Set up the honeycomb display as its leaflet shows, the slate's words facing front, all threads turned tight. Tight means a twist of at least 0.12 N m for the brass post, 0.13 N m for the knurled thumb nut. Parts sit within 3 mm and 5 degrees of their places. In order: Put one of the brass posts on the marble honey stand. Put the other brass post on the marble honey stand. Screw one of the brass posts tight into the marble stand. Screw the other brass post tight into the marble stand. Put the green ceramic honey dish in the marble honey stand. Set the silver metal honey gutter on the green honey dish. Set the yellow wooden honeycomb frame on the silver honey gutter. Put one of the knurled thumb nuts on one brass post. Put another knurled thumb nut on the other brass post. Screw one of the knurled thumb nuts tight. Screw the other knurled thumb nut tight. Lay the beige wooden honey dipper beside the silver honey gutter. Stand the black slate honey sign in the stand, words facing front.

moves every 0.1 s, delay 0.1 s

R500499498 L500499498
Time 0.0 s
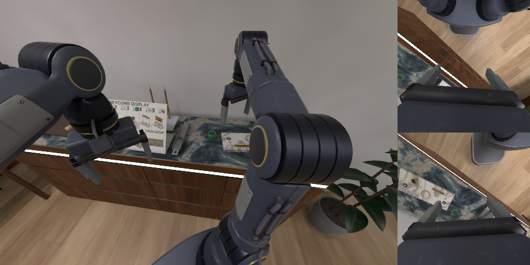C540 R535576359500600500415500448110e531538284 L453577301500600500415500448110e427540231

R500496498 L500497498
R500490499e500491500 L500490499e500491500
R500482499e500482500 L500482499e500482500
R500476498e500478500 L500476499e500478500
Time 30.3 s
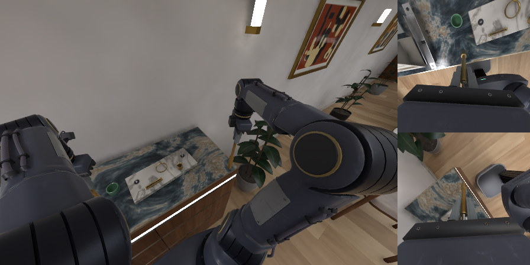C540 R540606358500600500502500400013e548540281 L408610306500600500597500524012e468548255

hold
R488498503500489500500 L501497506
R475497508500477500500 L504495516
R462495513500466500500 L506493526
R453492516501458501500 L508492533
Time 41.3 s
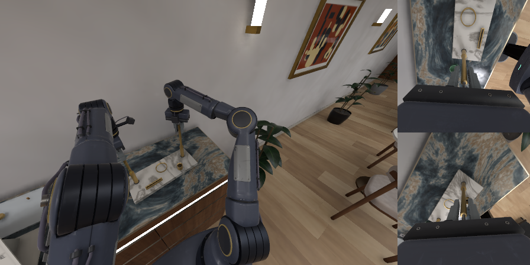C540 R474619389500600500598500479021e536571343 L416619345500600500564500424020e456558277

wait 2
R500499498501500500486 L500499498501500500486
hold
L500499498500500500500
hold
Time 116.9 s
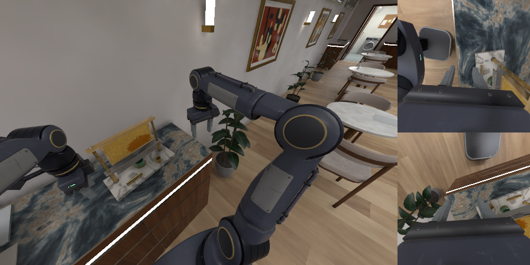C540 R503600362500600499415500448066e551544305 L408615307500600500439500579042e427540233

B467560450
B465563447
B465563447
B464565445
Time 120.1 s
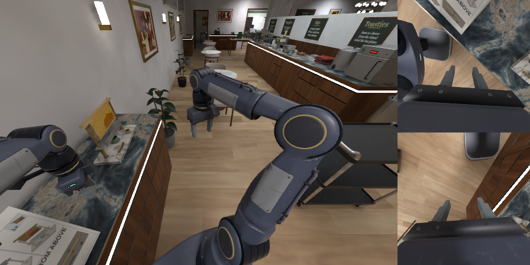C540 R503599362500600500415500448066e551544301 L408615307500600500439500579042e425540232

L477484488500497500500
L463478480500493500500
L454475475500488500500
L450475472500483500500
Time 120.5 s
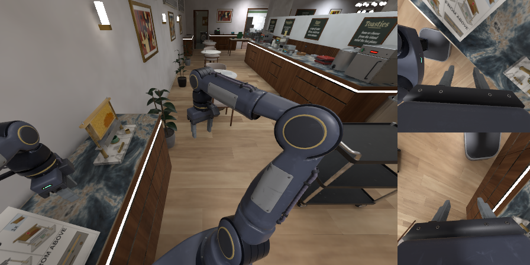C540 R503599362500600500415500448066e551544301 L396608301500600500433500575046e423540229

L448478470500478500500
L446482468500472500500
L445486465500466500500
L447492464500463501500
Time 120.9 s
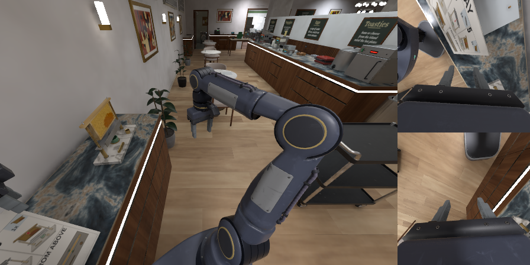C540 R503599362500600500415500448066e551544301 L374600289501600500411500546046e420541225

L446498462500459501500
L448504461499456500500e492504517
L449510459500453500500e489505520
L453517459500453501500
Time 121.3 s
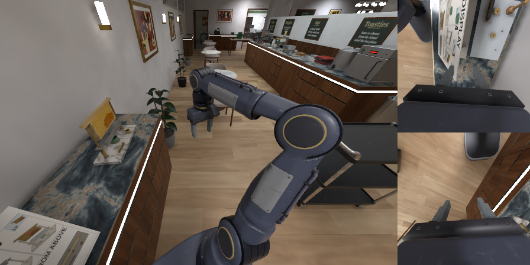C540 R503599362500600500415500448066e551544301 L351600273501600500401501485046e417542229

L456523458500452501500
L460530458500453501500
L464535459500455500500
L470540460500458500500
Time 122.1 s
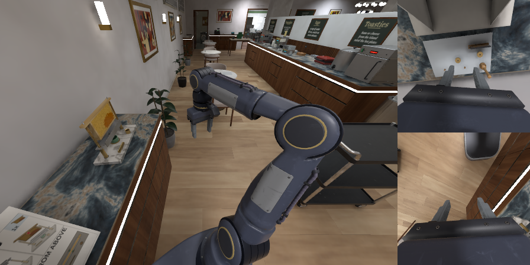C540 R503599362500600500415500448066e552544301 L322631239500600500485500401046e399553241

L491556467500476500500
L496553471500481501500
L499550474500485501500
L501539482500490501500
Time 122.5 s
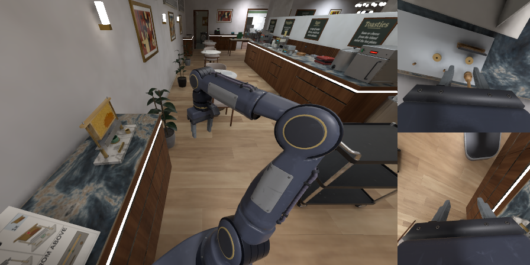C540 R503599362500600500415500448066e552544301 L318655225500600500519500402046e388563244

L501528490500495501500
L501517496500498500500
L501509499
L501504500
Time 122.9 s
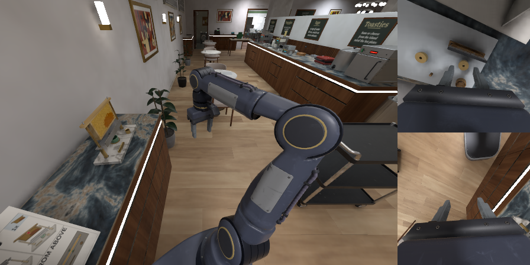C540 R503599362500600500415500448066e552544301 L318666221500600500526500403046e383569243

hold
hold
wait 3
L502499500
hold
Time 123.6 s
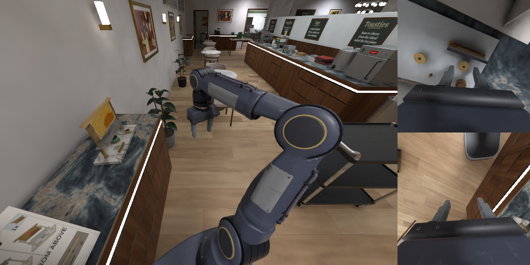C540 R503599362500600500415500448066e552544301 L318667221500600500526500403046e382569244

hold
L501499500
hold
L501500500
L501505500
L502511500
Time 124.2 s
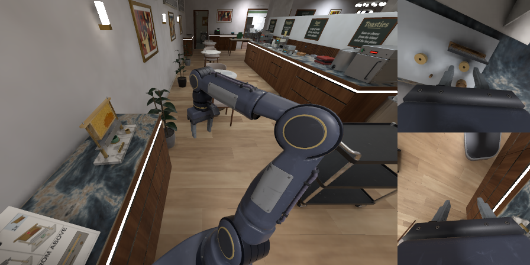C540 R503599362500600500415500448066e552544301 L318667222500600500526500403046e382569244

L502512499
L502511499e497506505
L501506499
hold
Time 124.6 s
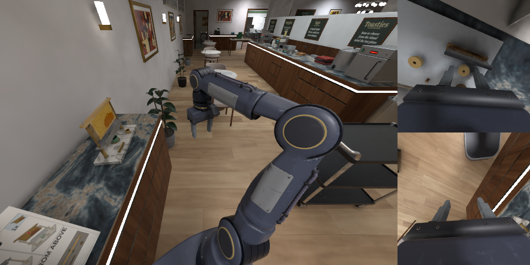C540 R503599362500600500415500448066e552544301 L319672222500600500526500403046e381571245

hold
hold
L501499500500500501469
hold
hold
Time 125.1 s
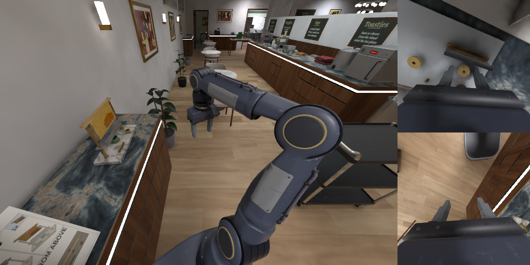C540 R503599362500600500415500448066e552544301 L318672222500600500526500403046e381572245

hold
hold
hold
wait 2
L501493500500499500500
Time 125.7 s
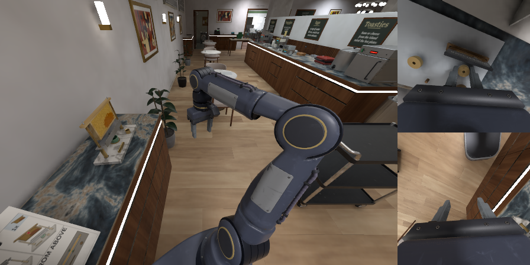C540 R503599362500600500415500448066e552544301 L318672222500600500526500403026e381572245

L501482501500498500500
L500468504500493500500
L499455509500485500500
L501447515500479500500
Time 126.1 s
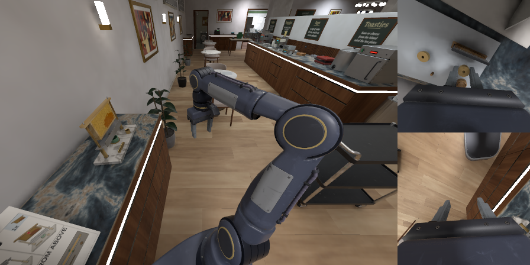C540 R503599362500600500415500448066e552544301 L318663223500600500533500406026e383568245

L504442519500476500500
L508441521500476500500e523483510
L512440523500476499500
L517443525500477499500
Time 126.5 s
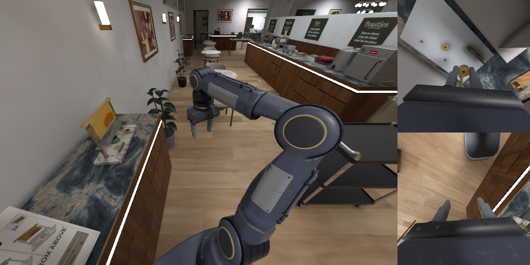C540 R503599362500600500415500448066e552544301 L320639232499600500563500423026e393560248

L523445527500477500500
L528451529500478500500
L532453531500479500500e534484508
L535459532500480499500e536487510
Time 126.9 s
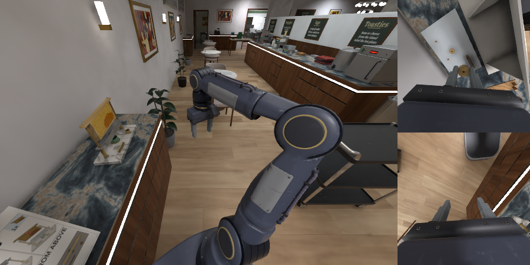C540 R503599362500600500415500448066e552544301 L328618242499600500583500445026e406552250

L540464534501480499500e538489510
L544469537500480499500e542491512
L547474538500481500500e544494515
L550481539500482500500
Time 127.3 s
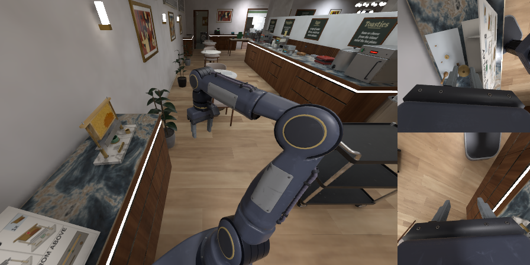C540 R503599362500600500415500448066e551544301 L347601259500600500597500475026e423547254

L550489538500483499500
L551495540500483499500
L551501539500484499500
L551507538500485500500
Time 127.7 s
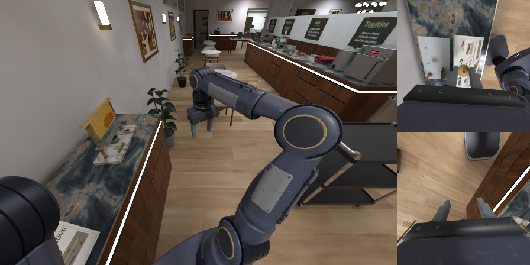C540 R503599362500600500415500448066e551544301 L368597275500600500600500501026e442547261

L551512538500485500500
L550517538500485500500e543521521
L547520536501486499500e540523519
L545524535501486499500
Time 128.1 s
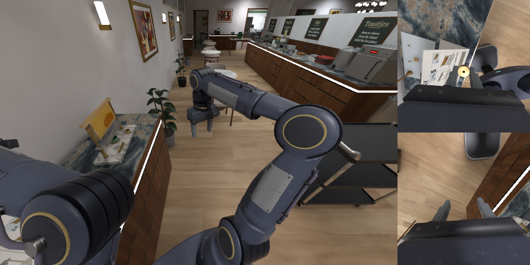C540 R503599362500600500415500448066e551544301 L389603292499600499597501523026e461553269

L541526532500487500500
L534524526500490500500
L525519519501493500500
L514511510501495500500
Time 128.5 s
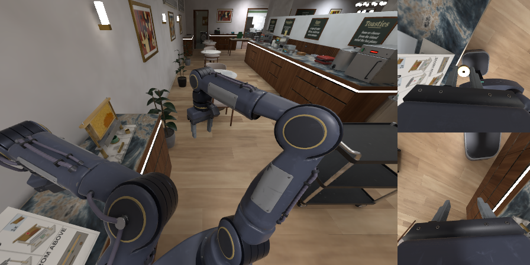C540 R503599362500600500415500448066e551544301 L405613305499600499592501539026e476564275

L506505503
hold
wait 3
L499499498
L498500498
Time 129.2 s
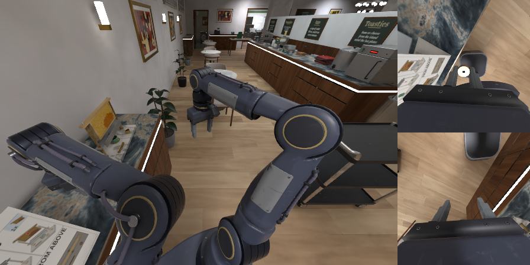C540 R503599362500600500415500448066e551544301 L408616307499600500591500542026e479566275

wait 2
L500499498
hold
B500500501
B500499504
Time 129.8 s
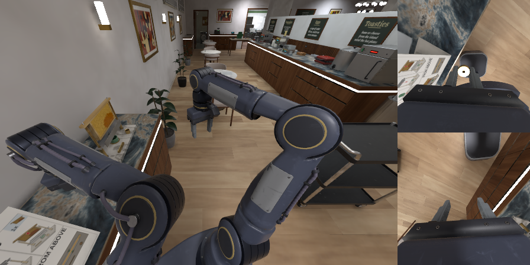C540 R503599362500600500415500448066e551544301 L408616307499600500591501542026e479566275

B500499510
B500498515
B500497521
B500496526
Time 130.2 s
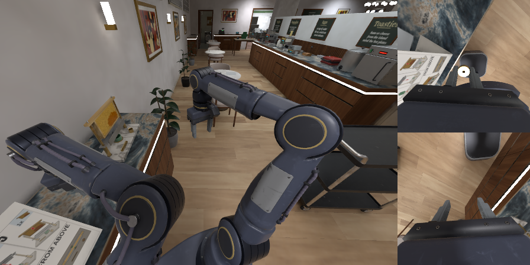C540 R503599362500600500415500448066e552544300 L408616307499600500591500542026e479566275

B500495531
B501494537
B501493543
B501493547
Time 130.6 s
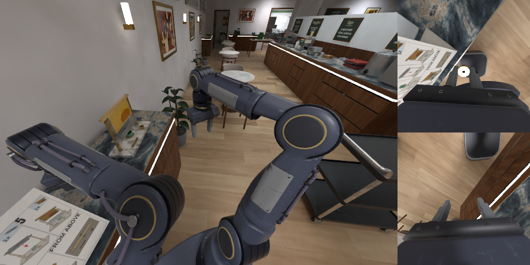C540 R503599362500600500415500448066e552544300 L408616307499600500591501542026e479566276

B501493550
B501492556
B500491561
B501490564
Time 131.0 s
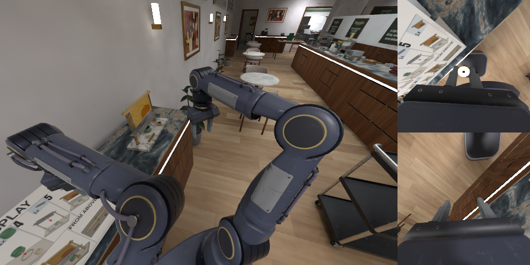C540 R503599362500600500415500448066e552544299 L408616307499600500591500542026e480566276

B501490568
B501489572
B501489575
B502488578
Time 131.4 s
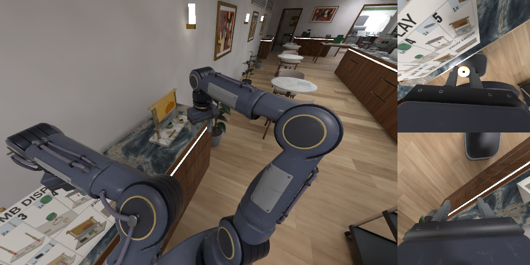C540 R503599362500600500415500448066e552544299 L408616307499600500591500542026e480566276

B501488579
B501488581
B502488583
B502487586
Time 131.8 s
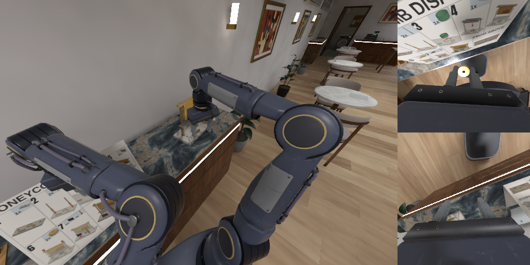C540 R503599362500600499415500448066e551544301 L408616307499600500591500542026e479566275

B501487588
B501487586
B502486588
B502486589
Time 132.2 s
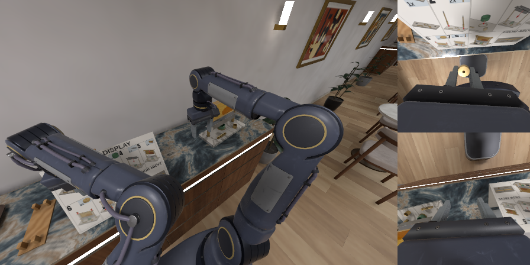C540 R503599362500600500415500448066e553544299 L408616307499600500591500542026e480566276

B502487586
B502488587
B501487588
B501487584
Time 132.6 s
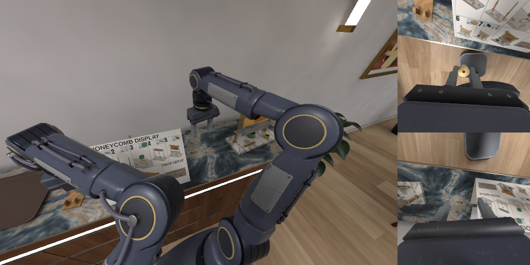C540 R503599362500600499415500448066e553544299 L407616307499600500591500542026e480566275

B501487583
B502488582
B502489578
B502489576
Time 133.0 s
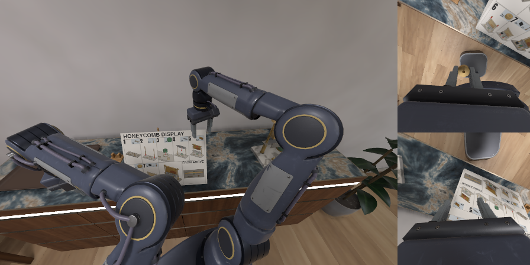C540 R503599362500600500415500448066e552544299 L407616307499600500591500542026e480566275

B501489574
B501489571
B501490566
B501490564
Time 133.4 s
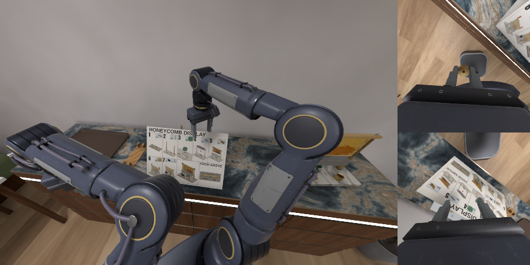C540 R503599362500600500415500448066e552544299 L408616307499600500591500542026e480566276

B501491558
B501492555
B500493551
B500493545
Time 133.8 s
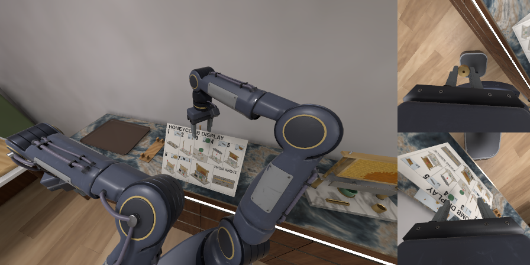C540 R503599362500600499415500448066e552544300 L408616307499600500591500542026e479566275

B500493542
L500499499 B501495535
B501496531
B500496525
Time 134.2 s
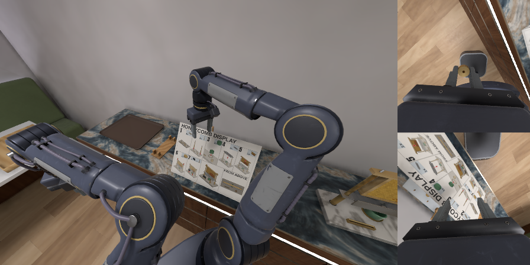C540 R503599362500600500415500448066e551544300 L407616307499600500591501542026e479566275

B500497520
B500498514
B500499509
hold
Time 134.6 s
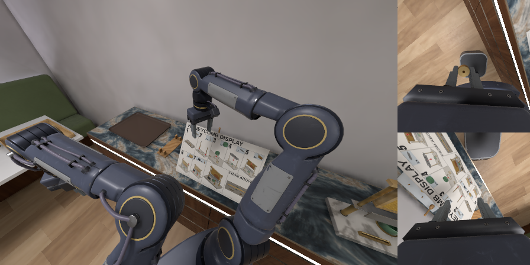C540 R503599362500600500415500448066e551544301 L408616307499600500591500542026e479566275

hold
R501499500500500500480
R508499510500499500500
R517499522500497500500
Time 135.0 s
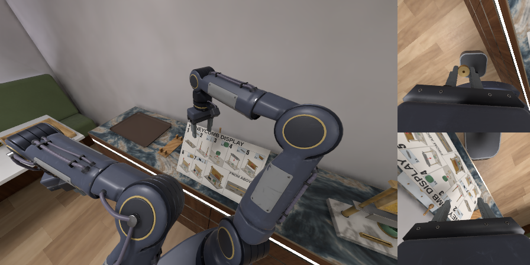C540 R503599363500600499415500448066e551544301 L408616307499600500591500542026e479566275

R527498536500495500500
R535497545501494500500
R541500548501493500500
R545506546500493500500
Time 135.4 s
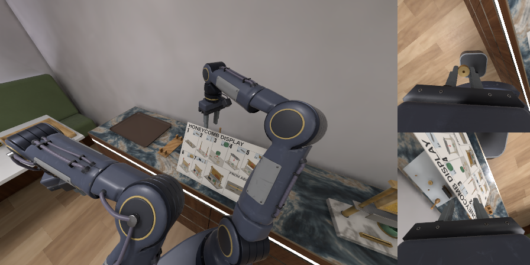C540 R516599380500600500419500441046e550547308 L408616307499600500591500542026e479566275

R545520538500493499500
R544533531501493499500
R540545524501494500500
R535552518501495500500
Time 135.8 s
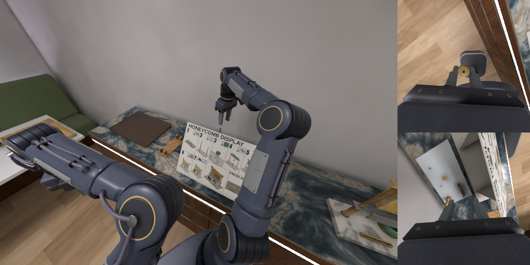C540 R535609396500600499426499433046e551552318 L408616307499600500591500542026e479566275

R530556513501496500500
R527557511501497500500
R525558509501498500500e513518517
R525561508501498499500
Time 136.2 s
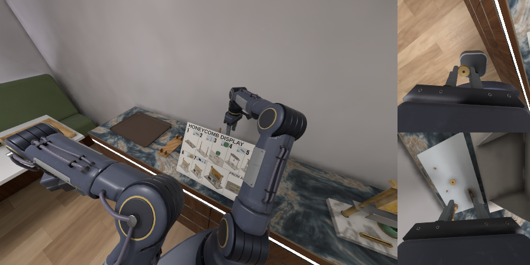C540 R548634402500600499429499429046e555558325 L407616307499600500591500542026e479566275

R523559507
R520554506501499500500
R514543504500499500500
R508531502500499500500
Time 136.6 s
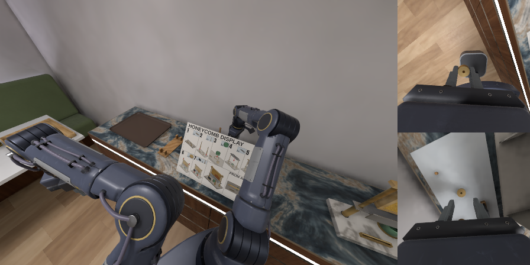C540 R557659405500600499431500428046e560567332 L407616306499600500591500542026e479566275

R503518500
R501510499
R500503498
R500501498
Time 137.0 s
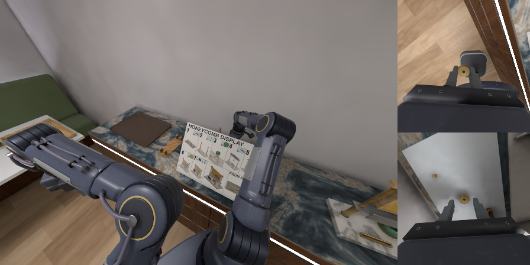C540 R559666406500600499431500427046e561572336 L407616306499600500591500542026e479566275

hold
R499499499
hold
hold
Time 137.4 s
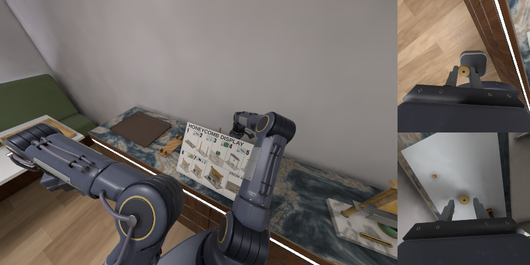C540 R559667406500600500431500427046e561572336 L407616306499600500591500542026e479566275

hold
hold
hold
R499498499
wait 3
R499505498
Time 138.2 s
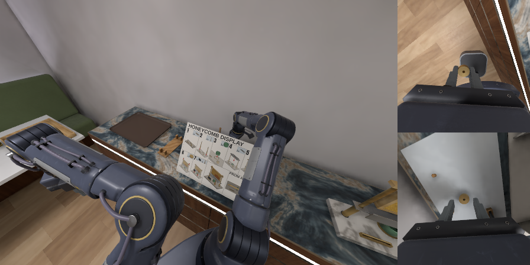C540 R558667406500600500431500427046e561572336 L407616306499600500591501542026e479566275

R498511498
R499513498
R500511498
R500506498
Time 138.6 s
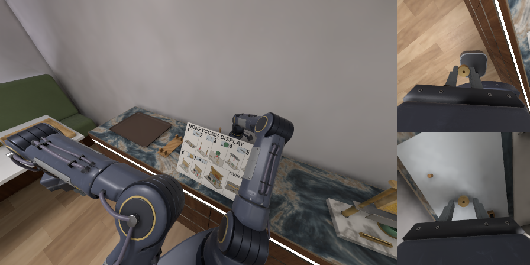C540 R558671406500600500431500427046e561573337 L407616306499600500591501542026e479566275

hold
R499499499
hold
R500499499500500500469
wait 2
